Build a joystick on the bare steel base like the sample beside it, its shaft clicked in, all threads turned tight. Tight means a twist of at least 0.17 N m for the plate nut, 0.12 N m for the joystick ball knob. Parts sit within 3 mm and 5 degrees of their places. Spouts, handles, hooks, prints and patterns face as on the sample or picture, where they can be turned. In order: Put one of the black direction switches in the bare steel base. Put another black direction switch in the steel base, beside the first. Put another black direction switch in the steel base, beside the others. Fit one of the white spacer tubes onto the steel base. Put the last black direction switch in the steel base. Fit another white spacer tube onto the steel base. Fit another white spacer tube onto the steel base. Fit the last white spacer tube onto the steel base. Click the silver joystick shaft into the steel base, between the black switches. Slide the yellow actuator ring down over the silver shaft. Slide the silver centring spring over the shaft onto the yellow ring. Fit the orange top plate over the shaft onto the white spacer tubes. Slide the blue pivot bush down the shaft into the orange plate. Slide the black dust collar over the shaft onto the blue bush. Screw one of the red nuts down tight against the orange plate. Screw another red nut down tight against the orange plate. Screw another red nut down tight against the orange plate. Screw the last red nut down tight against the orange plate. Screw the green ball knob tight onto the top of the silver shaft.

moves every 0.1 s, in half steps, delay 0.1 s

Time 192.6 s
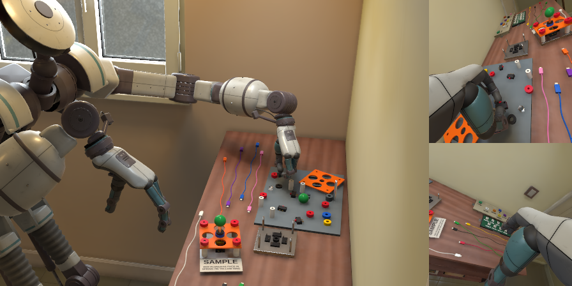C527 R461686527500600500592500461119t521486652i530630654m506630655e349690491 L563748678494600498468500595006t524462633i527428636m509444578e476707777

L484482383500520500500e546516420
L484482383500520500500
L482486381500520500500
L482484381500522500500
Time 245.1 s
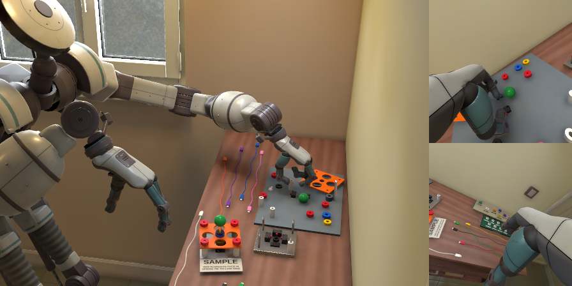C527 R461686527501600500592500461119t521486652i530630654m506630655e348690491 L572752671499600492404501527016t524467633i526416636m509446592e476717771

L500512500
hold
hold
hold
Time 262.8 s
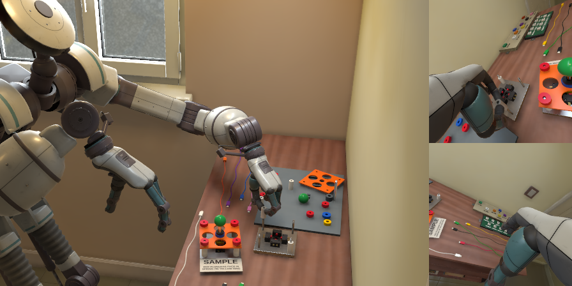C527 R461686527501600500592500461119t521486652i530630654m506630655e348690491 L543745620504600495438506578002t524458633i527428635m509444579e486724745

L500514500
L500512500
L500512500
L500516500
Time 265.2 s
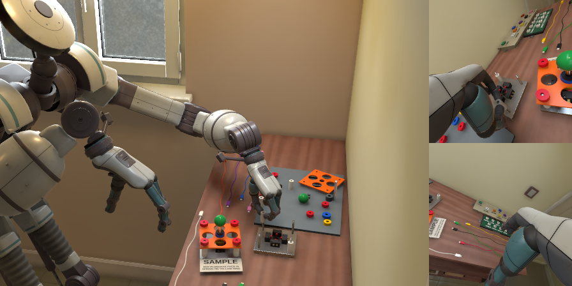C527 R461686527501600500592500461119t521486652i530630654m506630655e348690491 L543749619504600495438506578002t524458633i527428635m509444579e485726746

L498512501
L498514501
L500514500
L500514500
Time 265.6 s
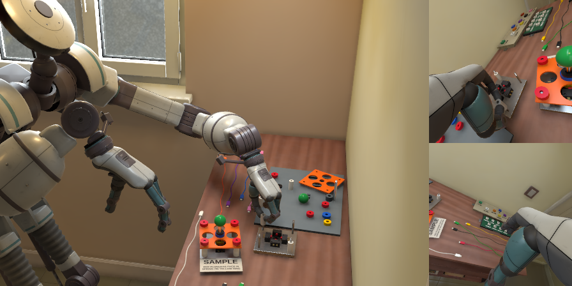C527 R461686527501600500592500461119t521486652i530630654m506630655e348690491 L543751619504600495438506578002t524458633i527428635m509444579e484727746

L500512500501500497500
L500512500
L500512500
L500512500
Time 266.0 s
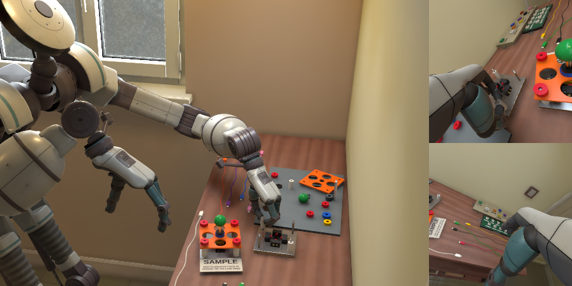C527 R461686527501600500592500461119t521486652i530630654m506630655e348690491 L543754619504600496438506578002t524458633i527428635m509444579e484728746

L500510500
L500508500
L500506500
L500506500
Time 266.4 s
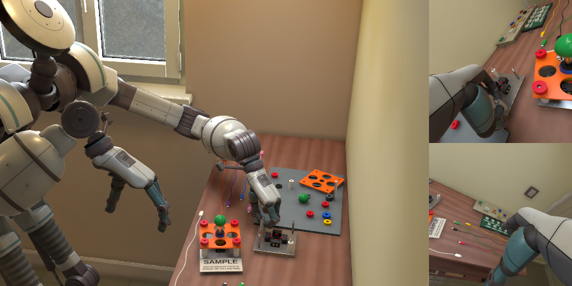C527 R461686527501600500592500461119t521486652i530630654m506630655e348690491 L543756619505600496438506578002t524458633i527428635m509444579e483729746

L500506500
L500508500
hold
hold
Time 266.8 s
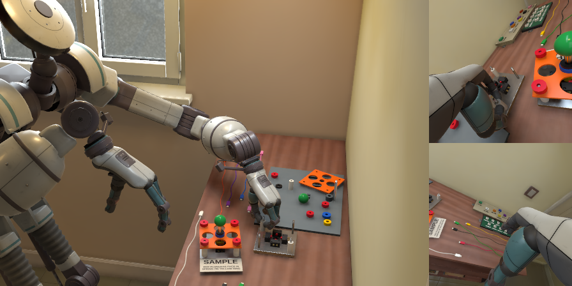C527 R461686527501600500592500461119t521486652i530630654m506630655e348690491 L543757619505600495438506578002t524458633i527428635m509444579e483729746

hold
L500500500
hold
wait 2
L500500500
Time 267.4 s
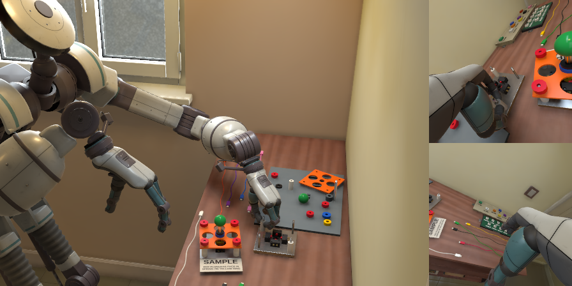C527 R461686527501600500592500461119t521486652i530630654m506630655e348690491 L543757619505600496438506578002t524458633i527428635m509444579e483729746

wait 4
Lt501498500i500502499
Lt500500499i500501500
Lt500501500i500499500
hold
Lt500501500i500499500
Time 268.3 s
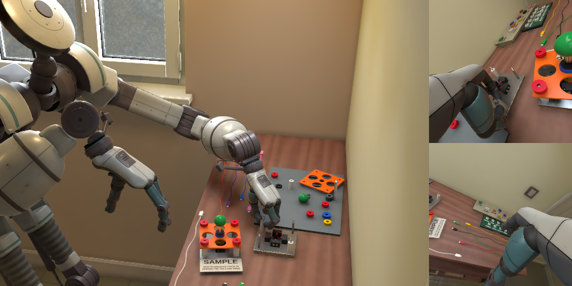C527 R461686527501600500592500461119t521486652i530630654m506630655e348690491 L543757619505600496438506578003t524459633i527427635m509444579e483729746

Lt500501500i500498500
Lt500504500i499496500
Li500497500
Lt500502500i499497500m500501503
Lt500499500m500501507
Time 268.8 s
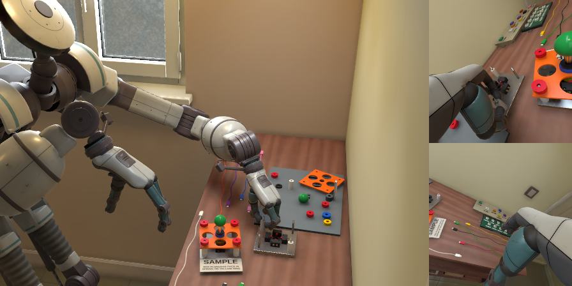C527 R461686527501600500592500461119t521486652i530630654m506630655e348690491 L543757619505600496438506578008t524462633i527423635m509444579e483729746

L500496500m500500507
L500488500m500500507
L500474500m500500507
L499462503m500501506
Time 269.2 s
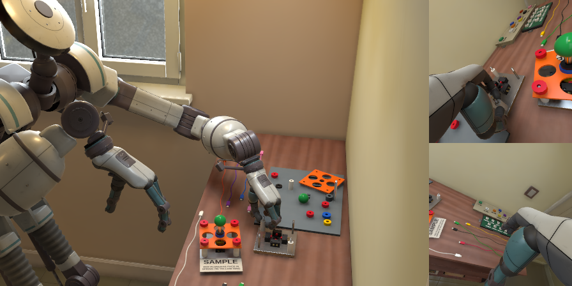C527 R461686527501600500592500461119t521486652i530630654m506630655e348690491 L543756619505600496438506578008t524462633i526422635m509444586e483729746

L501456515501498502500
L501460534501494502500
L503468556501490502500t500503501i499497500
L502480578501488504500
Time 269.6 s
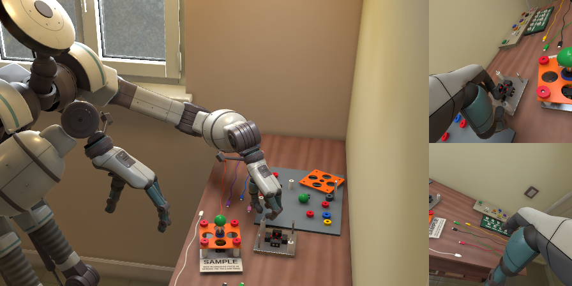C527 R461686527501600500592500461119t521486652i530630654m506630655e348690491 L543748622504600496437506577007t524461633i526422635m509445592e484726748

L502488590501486504500i500497500
L502494597501486504500t500502500i500499500
L503502592503486503500
L504504583503486503500e474472564
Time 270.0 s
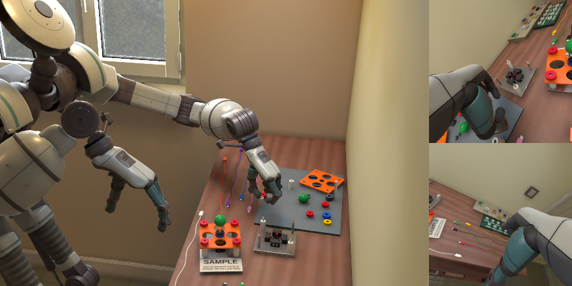C527 R461686527501600500592500461119t521486652i530630654m506630655e348690491 L543745639503600497430504571012t524464634i526418635m509445592e480722761

L502512565503490503500
L501518546503492503500
L500526525
L502524512
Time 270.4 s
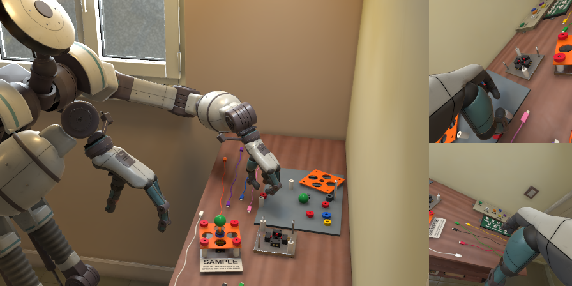C527 R461686527501600500592500461119t521486652i530630654m506630655e348690491 L543747653501600499425501566012t524465633i526419635m509445592e475718772

L501516502500500500500
hold
hold
L500500500
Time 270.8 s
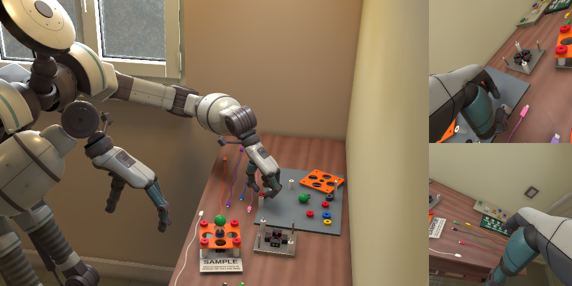C527 R461686527501600500592500461119t521486652i530630654m506630655e348690491 L544751655500600499424501565012t524465633i526419635m509445592e473719773

hold
L500502500
L500506500
L501512502
L501520502
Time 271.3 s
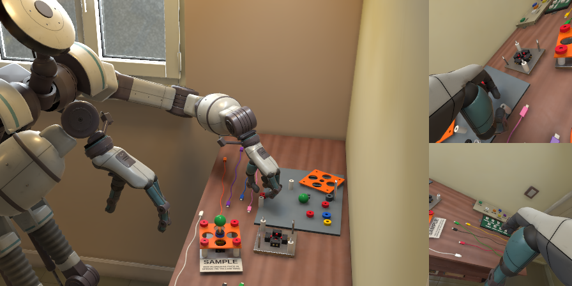C527 R461686527501600500592500461119t521486652i530630654m506630655e348690491 L544751655501600499424501565012t524465633i526419635m509445592e473719773

L501524502
L500524500
L502520499
L500516500
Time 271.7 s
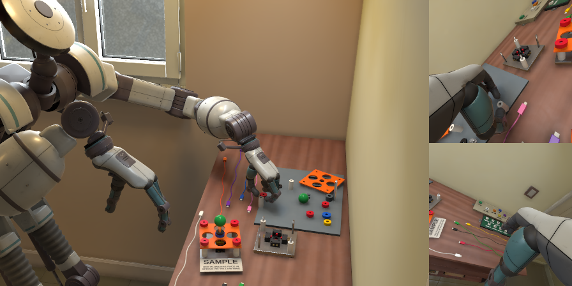C527 R461686527501600500592500461119t521486652i530630654m506630655e348690491 L544756655501600499424501565012t524465633i526419635m509445592e472720773

L500512500
hold
hold
Lt500498500i500502500
